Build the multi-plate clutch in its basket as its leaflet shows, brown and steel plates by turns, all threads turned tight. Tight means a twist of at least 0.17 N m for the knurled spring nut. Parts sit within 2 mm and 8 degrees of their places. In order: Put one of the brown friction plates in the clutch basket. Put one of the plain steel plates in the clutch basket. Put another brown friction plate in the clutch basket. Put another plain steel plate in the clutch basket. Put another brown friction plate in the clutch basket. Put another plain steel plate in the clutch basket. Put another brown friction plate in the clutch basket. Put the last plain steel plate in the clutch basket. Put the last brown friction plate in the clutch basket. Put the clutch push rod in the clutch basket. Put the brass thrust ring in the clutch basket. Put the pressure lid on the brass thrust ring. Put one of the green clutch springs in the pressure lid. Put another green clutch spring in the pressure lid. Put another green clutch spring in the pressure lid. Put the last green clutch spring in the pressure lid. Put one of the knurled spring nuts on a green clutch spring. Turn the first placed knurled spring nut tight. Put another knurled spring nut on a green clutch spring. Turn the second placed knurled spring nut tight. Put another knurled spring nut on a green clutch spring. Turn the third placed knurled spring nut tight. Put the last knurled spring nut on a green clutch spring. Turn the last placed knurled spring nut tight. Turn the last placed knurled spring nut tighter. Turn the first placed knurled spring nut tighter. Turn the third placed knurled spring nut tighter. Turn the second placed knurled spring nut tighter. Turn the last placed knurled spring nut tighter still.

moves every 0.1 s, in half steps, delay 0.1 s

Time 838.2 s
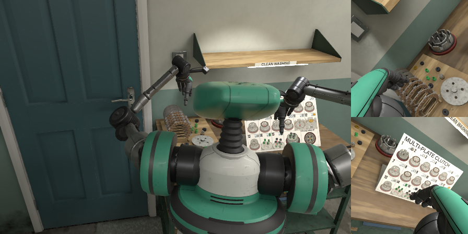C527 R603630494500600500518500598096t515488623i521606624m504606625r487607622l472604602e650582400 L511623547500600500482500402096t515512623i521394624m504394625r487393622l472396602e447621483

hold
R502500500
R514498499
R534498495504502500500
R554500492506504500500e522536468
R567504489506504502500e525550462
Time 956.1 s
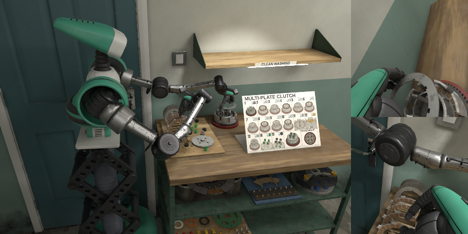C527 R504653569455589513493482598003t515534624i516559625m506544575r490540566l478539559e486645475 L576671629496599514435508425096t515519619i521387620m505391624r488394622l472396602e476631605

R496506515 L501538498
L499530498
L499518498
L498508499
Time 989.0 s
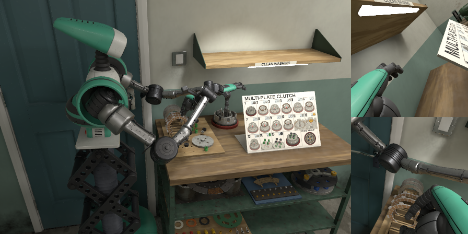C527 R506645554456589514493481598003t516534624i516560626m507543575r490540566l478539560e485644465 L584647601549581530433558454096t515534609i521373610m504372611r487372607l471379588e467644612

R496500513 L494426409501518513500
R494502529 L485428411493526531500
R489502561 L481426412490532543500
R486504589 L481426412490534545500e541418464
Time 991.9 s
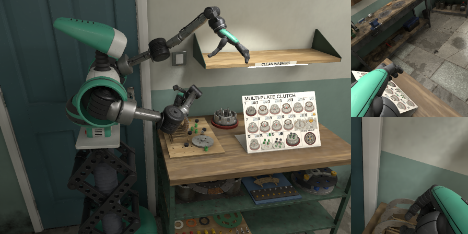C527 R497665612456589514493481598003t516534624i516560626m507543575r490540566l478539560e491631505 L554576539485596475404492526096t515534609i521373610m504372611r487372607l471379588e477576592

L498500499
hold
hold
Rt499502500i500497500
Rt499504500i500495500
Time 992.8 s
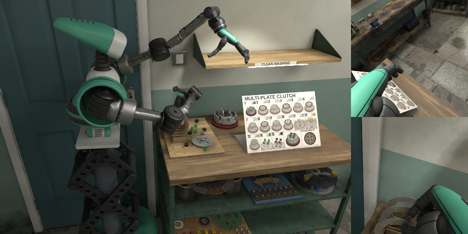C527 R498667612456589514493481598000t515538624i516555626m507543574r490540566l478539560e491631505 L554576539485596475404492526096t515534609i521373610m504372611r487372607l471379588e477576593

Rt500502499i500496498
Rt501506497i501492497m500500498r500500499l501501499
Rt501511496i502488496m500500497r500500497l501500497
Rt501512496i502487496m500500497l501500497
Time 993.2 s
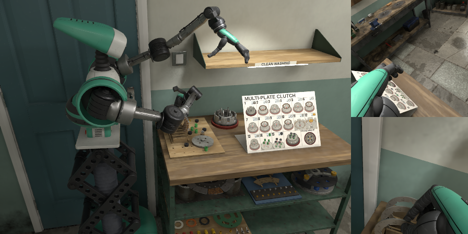C527 R498667612456589514493481598000t515539624i516553625m507543574r490540566l479539559e491631505 L554576539485596475404492526096t515534609i521373610m504372611r487372607l471379588e477576593

Rm500500497r500500497l501500497
Ri502488495m500500497r500500497l501500497
Rm500500497r500500497
Rm500500497r500500497l500500498
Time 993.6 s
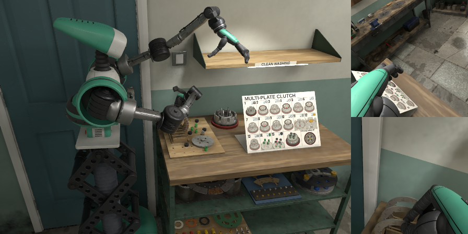C527 R498667612456589514493481598000t515539624i517551625m507543570r490540562l479539556e491631505 L554576539485596475404492526096t515534609i521373610m504372611r487372607l471379588e477576593

hold
R500498500i502489496m500500497r500501497l500501498 Lt500499501i500501501m500501501r500501501l500498498
R500490500
R498478499m500500497e507486496
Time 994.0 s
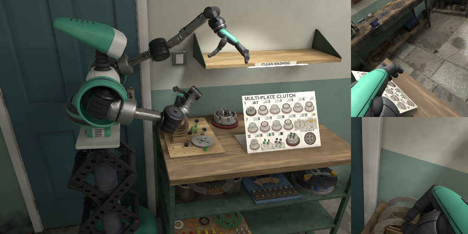C527 R498667612456589514493481598000t515540624i517552626m507543566r490540558l479540553e491631505 L554576539485596475404492526096t515534609i521373610m504373611r488372607l471378588e477576593

R494464498m500501498r499501499l500501499e511478491
R485454496
R458456493501502502500
R430466489m500501499r500502499l500501499 L501502498498498499500
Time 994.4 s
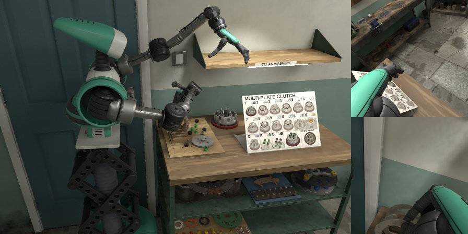C527 R495659612456589514493481598000t515540624i517552626m507544563r490541557l479541551e493627504 L554576539485596475404492526096t515533609i521374611m504373611r488373608l470377586e477576593

R409478485 L499514489490494499500e505518533
R399484482 L498532477480490497500e511542559
R403488477e505500481 L496558462464480494500e518582576
R415490468e508490465 L496580447450474494500e515614579
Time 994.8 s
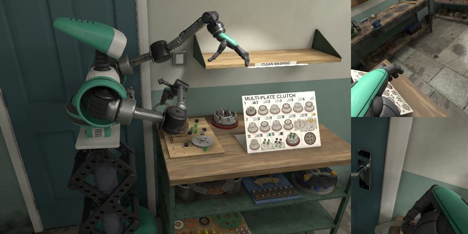C527 R476655608456589515494481598000t514540624i517552626m507545563r490543556l478542551e495627496 L554580535489593465402496521096t515533609i521374611m504373611r488373608l470377586e478580599

R445492443 L496594441441472494500
R477490417 L496600439438474493500
R502492395t503512496 L501608452433484496500
R516490384 L509614474432498498500
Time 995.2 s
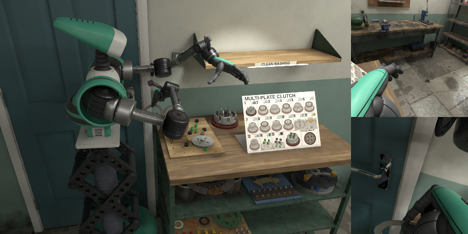C527 R467653595456589515494481598000t514540624i517552626m507545563r490543556l478542551e496626485 L554600523503570429400506501096t515533610i521374611m504373611r488373608l470377586e479605613

R521492381e480496384 L520618495432510498500
R522492384e471492386 L526620509432518498500
R523492388e464492390 L530612521438520499500
R524492390499502502500e454490396 L528602526446518500500
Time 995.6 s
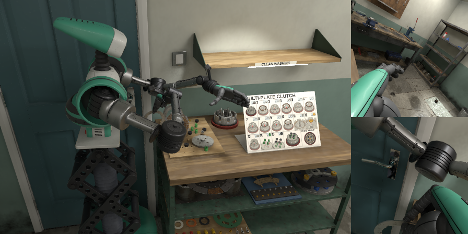C527 R470651571456589515494481598000t515540624i517552626m507545563r490543556l478542551e492626461 L558623521496529405401508507096t515533610i521374611m504373611r488373608l470377586e471635616

R529490390499512502500e441482392 L515584542460522503500
R534486385500522500500e422470383 L499558564475532508500
R548480395498530499500e419462395 L483532584493540510500
R565476416498534501500e430462422 L476516595505542512500
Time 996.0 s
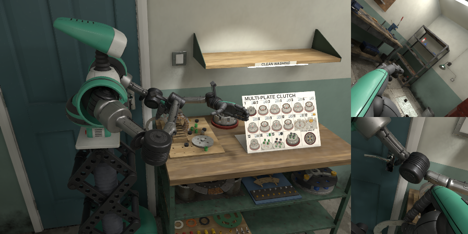C527 R475649551457588519503480598000t515540624i517552626m507545563r490543556l478542551e480622437 L560637529480506402402508520096t515533610i521374611m504373611r488373608l470377586e466648606

R586472445498532501500e459472460 L478506585510536509500
R605470473498526499500e496484493 L485500560507526506500
R617468491500522500500e521492514 L491500531505516504500
R621466498500522500500 L497500512
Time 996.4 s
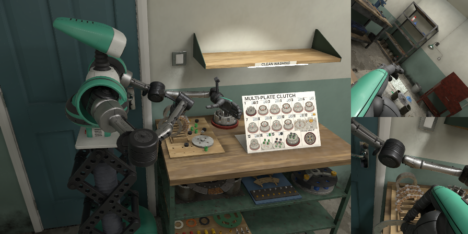C527 R495643539463589528526481595000t515540624i517552626m507545563r490543556l478542551e471616427 L554639547455506411411500545096t515533610i521374611m504373611r488373608l470377586e470640610

R619464498500522500500
R616466499498522499500
R616466499498522499500
R618466500499522498500e539488540 L500500500
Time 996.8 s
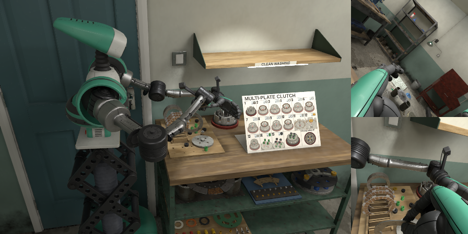C527 R520636538467588533541481589000t515540624i517552626m507545563r490543556l478542551e478615433 L554639547454507412411500546096t515533610i521374611m504373611r488373608l470377586e471638610

R616466499501522498500e538484542
R612466500501520498500e537482546
R596472500501518498500
R568480500499514498500
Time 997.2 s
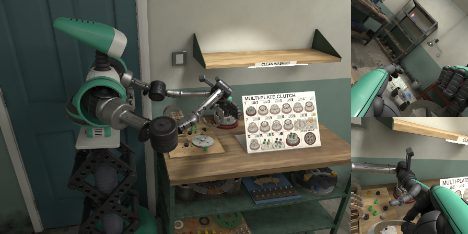C527 R544629538472588538554481582000t515540624i517552626m507545563r490543556l478542551e486613442 L554639547454507412411500546096t515533610i521374611m504373611r488373608l470377586e471638610

R539488501
R516494500501504498500
hold
hold
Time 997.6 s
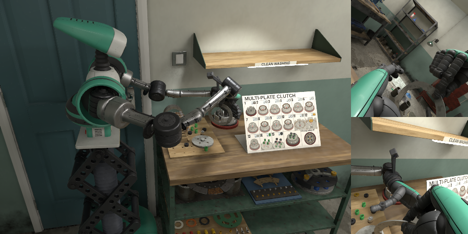C527 R551627538475588539558481579000t515540624i517552626m507545563r490543556l478542551e490611447 L554639547454507412411500546096t515533610i521374611m504373611r488373608l470377586e471638610

hold
L496502493500494500500
L490506485498488499500
L480510474496482499500
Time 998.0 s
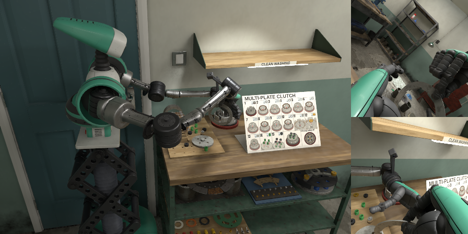C527 R551627538475588540558481579000t515540624i517552626m507545563r490543556l478542551e489611447 L554640546456507410410500544096t515533610i521374611m504373611r488373608l470377586e471639610

L476508466497480497500
L477506464499486498500
L482504468498494499500
L489502474
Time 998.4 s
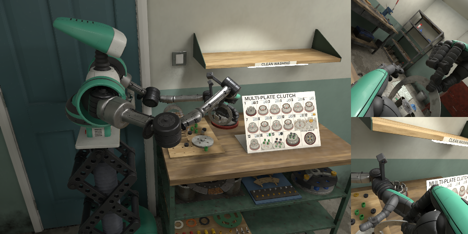C527 R551627538475588540558481579000t515540624i517552626m507545563r490543556l478542551e489611447 L550641540466507406406502534096t515533610i521374611m504373611r488373608l470377586e462649614

L493502479
L496500491
L497500497
hold
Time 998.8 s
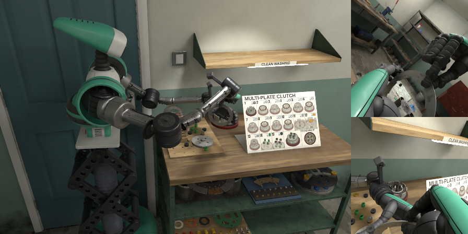C527 R551627538475588540558481579000t515540624i517552626m507545563r490543556l478542551e489611447 L549642536467506406406502534096t515533610i521374611m504373611r488373608l470377586e461651613

hold
Lt500497502i500505503m500503502r500503503l501503503
Lt501491506i500510507m500509506r500509507l502508508
Lt501488508i500513509m500512509r500513509l501510510
Rt504512495i502489496 Lt500496504i500500501m500511508r500513508l501510508
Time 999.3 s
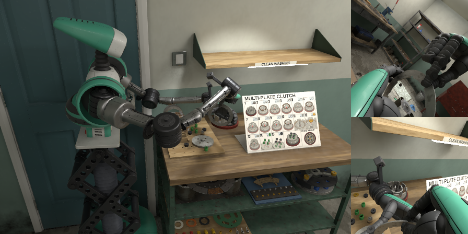C527 R551627538475588540558481579000t515540624i517552626m507545563r490543556l478542551e489611447 L548642536467506406406502534096t515528613i521380615m504379616r488379613l472383592e461651613

Lt500504497i500499499m500498498r500503502l500503502
Lt500503498i500502500m500495496
Lt500497501i500507503m500499498r500500501l500500501
Lr500502501l500502502
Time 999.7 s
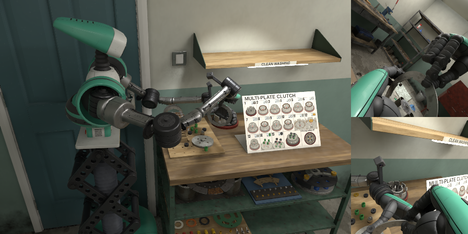C527 R551627538475588540558481579000t516540624i517552626m507545563r490543556l478542551e489611447 L548642536467506406406502534096t515528614i521382616m504381617r488385617l472388596e461651613

Lt500496502
Lt500497501i500503502m500502502r500502501l500502502
Lr500502501
Li500504503m500502502r500502501l500502501
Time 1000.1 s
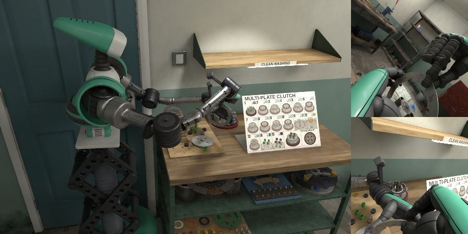C527 R551627538475588540558481579000t516540624i517552626m507545563r490543556l478542551e489611447 L548642536466506406406502534096t516523616i521385618m504384619r488388619l472391599e461651613

Lt499498501r500502501l500502501
Li500505502m500502501r500502501l500502501
Lt500498501i499505502m500502501r500502501l500502501
Lt500498501i499505502m500502501r500502501
